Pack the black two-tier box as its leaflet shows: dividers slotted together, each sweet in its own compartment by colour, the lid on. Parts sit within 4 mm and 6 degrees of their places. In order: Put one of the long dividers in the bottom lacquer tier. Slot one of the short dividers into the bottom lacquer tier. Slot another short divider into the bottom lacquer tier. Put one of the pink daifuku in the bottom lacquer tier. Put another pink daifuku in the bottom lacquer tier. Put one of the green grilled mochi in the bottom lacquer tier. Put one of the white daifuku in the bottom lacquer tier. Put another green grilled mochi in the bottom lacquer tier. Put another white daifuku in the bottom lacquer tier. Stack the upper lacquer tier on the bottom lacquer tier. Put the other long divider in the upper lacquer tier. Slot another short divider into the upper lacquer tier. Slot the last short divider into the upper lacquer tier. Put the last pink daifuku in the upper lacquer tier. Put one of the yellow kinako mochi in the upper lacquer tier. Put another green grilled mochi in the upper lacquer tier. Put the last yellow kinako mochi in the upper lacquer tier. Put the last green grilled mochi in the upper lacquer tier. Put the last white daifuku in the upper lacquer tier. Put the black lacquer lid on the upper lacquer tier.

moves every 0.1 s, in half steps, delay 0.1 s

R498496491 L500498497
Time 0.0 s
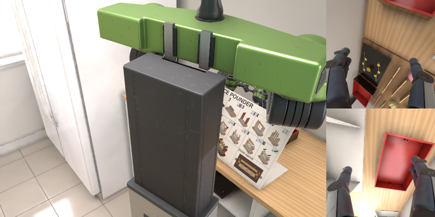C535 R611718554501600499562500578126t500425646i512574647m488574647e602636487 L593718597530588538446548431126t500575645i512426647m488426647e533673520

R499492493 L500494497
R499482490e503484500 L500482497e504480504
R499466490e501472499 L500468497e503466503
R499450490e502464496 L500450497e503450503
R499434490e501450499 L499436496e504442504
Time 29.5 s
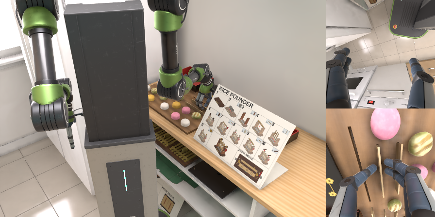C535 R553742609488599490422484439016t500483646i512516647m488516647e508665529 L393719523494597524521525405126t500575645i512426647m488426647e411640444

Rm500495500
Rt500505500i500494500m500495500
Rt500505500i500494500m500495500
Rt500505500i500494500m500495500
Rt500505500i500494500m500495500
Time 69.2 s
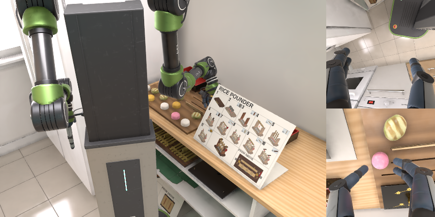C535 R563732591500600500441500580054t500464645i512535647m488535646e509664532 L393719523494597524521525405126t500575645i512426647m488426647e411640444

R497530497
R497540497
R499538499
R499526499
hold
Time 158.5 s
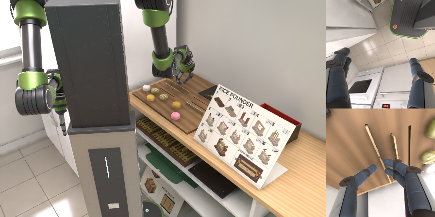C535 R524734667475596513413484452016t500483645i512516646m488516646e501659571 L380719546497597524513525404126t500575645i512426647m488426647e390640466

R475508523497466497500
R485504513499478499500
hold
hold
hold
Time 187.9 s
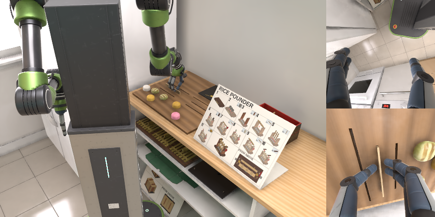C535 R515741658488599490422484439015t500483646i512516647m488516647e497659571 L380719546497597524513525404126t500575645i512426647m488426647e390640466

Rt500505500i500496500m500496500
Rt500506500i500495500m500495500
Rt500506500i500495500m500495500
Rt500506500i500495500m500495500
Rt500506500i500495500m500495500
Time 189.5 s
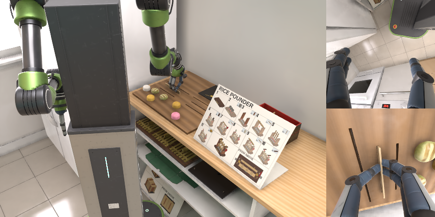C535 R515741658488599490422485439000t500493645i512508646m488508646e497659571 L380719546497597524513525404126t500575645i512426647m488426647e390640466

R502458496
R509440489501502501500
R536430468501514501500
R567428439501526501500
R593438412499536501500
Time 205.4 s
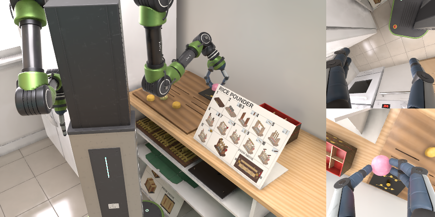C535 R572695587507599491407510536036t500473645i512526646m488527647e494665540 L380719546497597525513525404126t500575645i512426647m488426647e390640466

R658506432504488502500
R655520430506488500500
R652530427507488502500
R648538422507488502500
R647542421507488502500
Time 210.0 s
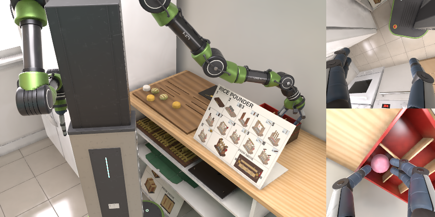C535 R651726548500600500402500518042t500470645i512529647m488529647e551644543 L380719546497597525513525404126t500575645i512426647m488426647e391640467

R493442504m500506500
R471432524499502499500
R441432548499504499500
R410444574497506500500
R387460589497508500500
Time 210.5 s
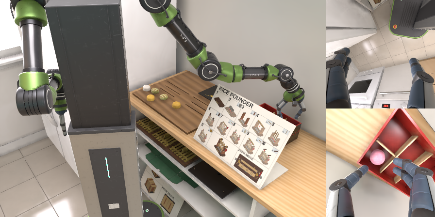C535 R646715552501600500402501519054t500464645i512535646m488535647e541651545 L380719546497597525513525404126t500575645i512426647m488426647e391640467

R374476599496510501500
R368486601496510501500
R366494603496510501500
R366498603494510503500
R365504601494510503500
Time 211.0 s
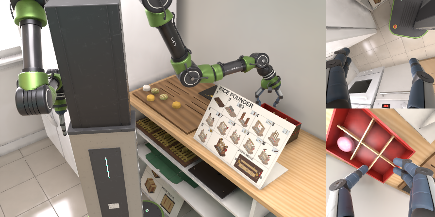C535 R624711569501600497403502525055t500464645i512535646m488535647e524659549 L380719546497597525513525404126t500575645i512426647m488426647e390640467

R365506601494510503500
R361512597
R358514591497508503500
R354518584497508503500
R353520577499508501500
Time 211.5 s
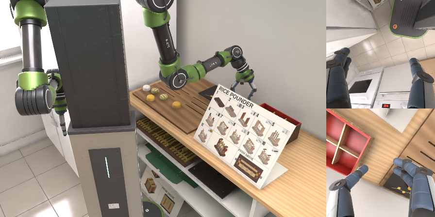C535 R594713590500600494405502531055t500464645i512535646m488535647e506663549 L380719546497597525513525404126t500575645i512426647m488426647e390640466

R349522569
R347524563501506501500
R346528556503506503500
R343530551504506502500
R344534545504506502500
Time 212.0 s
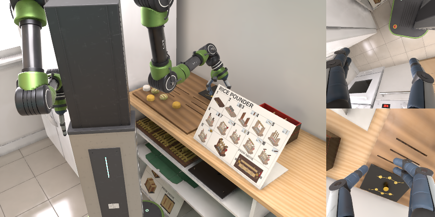C535 R568717602500600494406502535055t500464645i512535646m488535647e497664545 L380719546497597525513525404126t500575645i512426647m488426647e390640466

R342536541506504500500
R342540538507504502500
R343546532507504502500
R353548528
R367550523504502502500
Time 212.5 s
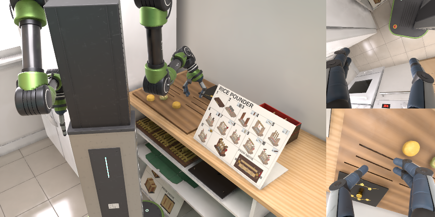C535 R534725611501600498408502538055t500464645i512535646m488535647e492665537 L380719546497597525513525404126t500575645i512426647m488426647e390640466

R396544519504502502500
R423538513504502502500
R451526509
hold
hold
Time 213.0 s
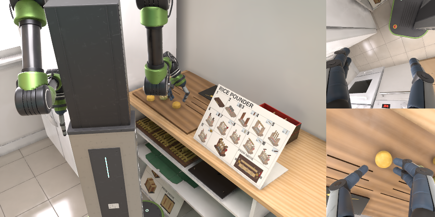C535 R516732615501600500408501540055t500464645i512535646m488535647e492665537 L380719546497597525513525404126t500575645i512426647m488426647e390640466

R497502500500500500500
hold
hold
R499512499
R499526499
R499534496500500503500
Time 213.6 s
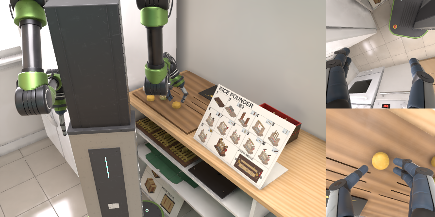C535 R516734615501600500408501540055t500464645i512535646m488535647e492665537 L380719546497597525513525404126t500575645i512426647m488426647e390640466

R499534499
R500524497
hold
hold
Rt500504500i500496500m500496500
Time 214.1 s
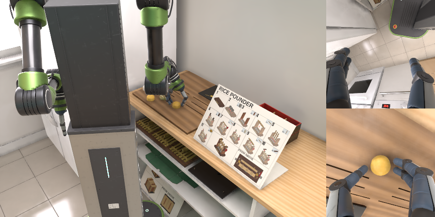C535 R516739614500600500408500540055t500464645i512535646m488535647e492665538 L380719546497597525513525404126t500575645i512426647m488426647e390640466

Rt500505500i500495500m500495500
Rm500495500
Rt500505500i500495500m500495500
Rt500505500i500495500m500495500
Ri500495500m500494500
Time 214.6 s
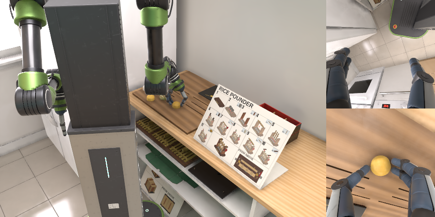C535 R516739614499600500408500540043t500469645i512530647m488530647e492665538 L380719546497597525513525404126t500575645i512426647m488426647e390640466

Rt500505500i500495500m500494500
Rt500499500i500495500m500499500
Rt500499500i500495500
Rt500502500i500499500m500497499
Rt500507498i500498499m500495498
Ri500499499m500495499
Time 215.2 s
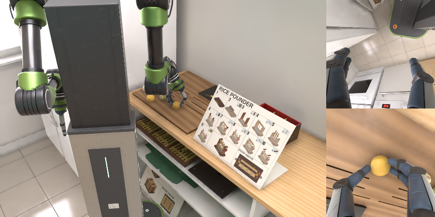C535 R516739614500600500408500540037t500471646i512524647m488526647e492665538 L380719546497597525513525404126t500575645i512426647m488426647e390640466

Rt500506499i500498499
hold
Ri500497499m500495499
hold
hold
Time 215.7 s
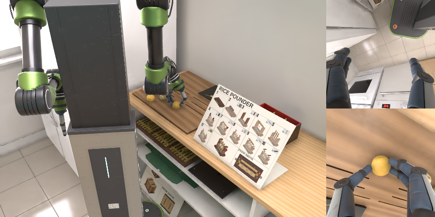C535 R516739614499600500408500540034t500474645i512525646m488526647e492665538 L380719546497597525513525404126t500575645i512426647m488426647e390640466

Ri500497500m500494499
Rt500505499
R501500501
Ri500496499
Rt500505499m500494499
R501500499t500506499
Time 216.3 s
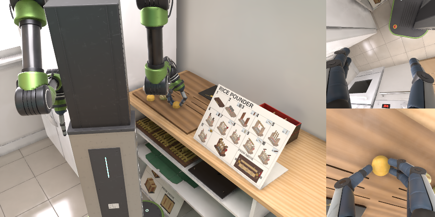C535 R516739614499600500408500540033t500474645i512524646m488525647e492665538 L380719546497597525513525404126t500575645i512426647m488426647e390640466

hold
hold
R499490499i500496499
R501478499m500494498
R506458497500502500500t500506498i500495499m500493498
R517444495501506499500
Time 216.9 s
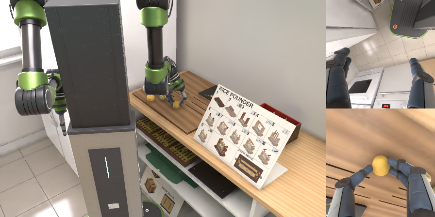C535 R516737614499600500408500540031t500475645i512523646m488524647e492665537 L380719546497597525513525404126t500575645i512426647m488426647e390640466

R550434487504518502500
R588432474506532503500
R621440463505544506500
R641448456505550506500
R654456452507554505500
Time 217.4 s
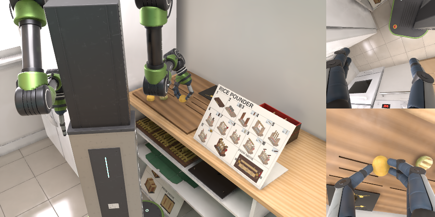C535 R530725611497600503417496555030t500475645i512522646m488524647e492665537 L380719546497597525513525404126t500575645i512426647m488426647e390640466

R658460451507554505500
R661462451508554503500
R661466448508554503500
R661468448508554503500
R661470445508554503500
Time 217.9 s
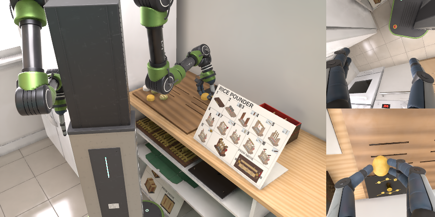C535 R558718603495599510439490579030t500476645i512522646m488523646e496665544 L380719546497597525513525404126t500575645i512426647m488426647e390640466

R661472445508554503500
R661474443508554503500
R660480441508552503500
R657486438508552503500
R655494435510552502500
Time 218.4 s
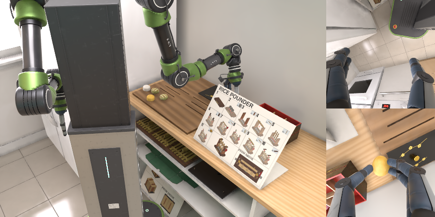C535 R593713591497598518475482595030t500476645i512522646m488523646e519659554 L380719546497597525513525404126t500575645i512426647m488426647e390640466

R653502434510552502500
R643512435508550500500
R630518441508544500500
R601520451507536499500
R575516464506528500500
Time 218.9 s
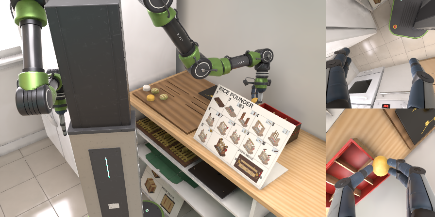C535 R620715581502597524506476597030t500476645i512522646m488523646e539651555 L380719546497597525513525404126t500575645i512426647m488426647e390640466

R544510477
hold
hold
hold
hold
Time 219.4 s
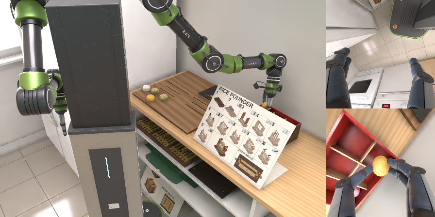C535 R630718576504596526517474595030t500476645i512522646m488523646e549644555 L380719546497597525513525404126t500575645i512426647m488426647e391640467

hold
R499510501
R499524501
R497536503
R496540501
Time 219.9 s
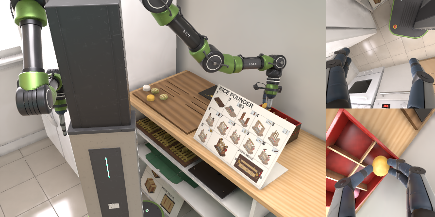C535 R630721576504596526517474595030t500476645i512522646m488523646e550643555 L380719546497597525512525404126t500575645i512426647m488426647e391640467

R497538500
R497534500t500504499i500497499m500495499
Rt500501500i500499500m500498500
R497510500t500499500i500501500m500501500
Rt500498500i500502500m500502500
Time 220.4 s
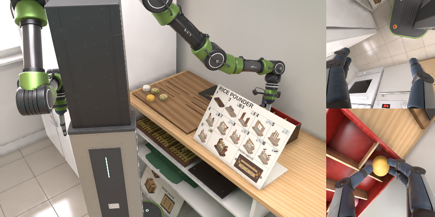C535 R630727576504596526517474595031t500475645i512523646m488524647e552641556 L380719546497597525513525404126t500575645i512426647m488426647e391640467

Ri500502500m500502500
hold
Ri500502500m500502500
Rt500499500i500502500
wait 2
Ri500501501
Rt500499501
Ri500501500
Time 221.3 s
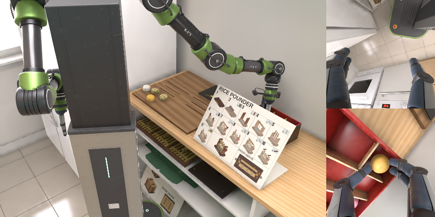C535 R630727576504596526517474595037t500473645i512526646m488527647e552641556 L380719546497597525513525404126t500575645i512426647m488426647e391640467

hold
hold
hold
R496498498
hold
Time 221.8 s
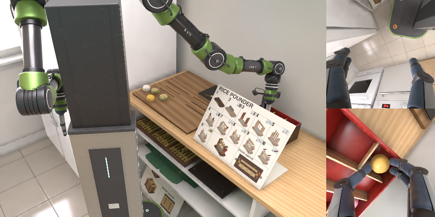C535 R630727576504596526517474595038t500472646i512527646m488527647e552641556 L380719546497597525513525404126t500575645i512426647m488426647e391640467

hold
hold
hold
R499488499
R499474499t500496500i500504500m500504500
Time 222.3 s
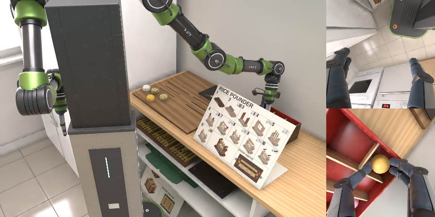C535 R630727576504596526517474595038t500472646i512527646m488527647e551642555 L380719546497597525513525404126t500575645i512426647m488426647e391640467

R499454499t500492500i500509500m500509500
R496438501i500508500m500508500
R478428512499488499500
R456430526497472497500
R426446543493452495500
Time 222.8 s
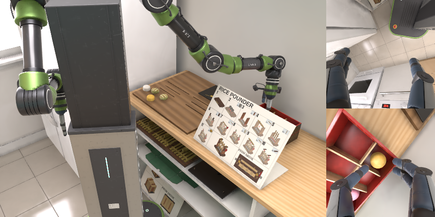C535 R629719576504596526516474595053t500464646i512535646m488534647e548645555 L380719546497597525513525404126t500575645i512426647m488426647e391640467

R400468556490436495500
R374488566487422495500
R359502571489414494500
R349510572489412494500
R346512572490412492500
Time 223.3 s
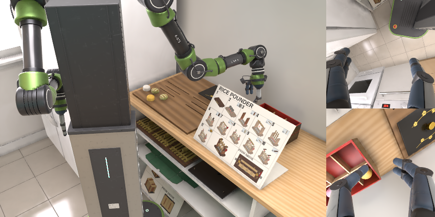C535 R607713588497598519469481593054t500464646i512535646m488535647e524658555 L380719546497597525513525404126t500575645i512426647m488426647e390640467

R345514573493412493500
R345516573493412493500
R345518570495412491500
R345520570496414493500
R345522568498414491500
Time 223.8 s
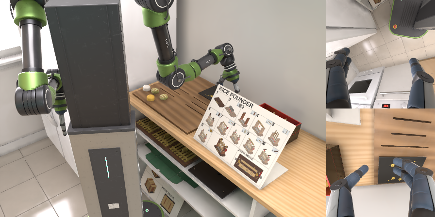C535 R577716603494599510420489559054t500464646i512535646m488535647e502664548 L380719546497597525513525404126t500575645i512426647m488426647e390640466

R344522566498414491500
R343524565498414491500
R343526565499414493500
R343528565500416492500
R343528565500416492500
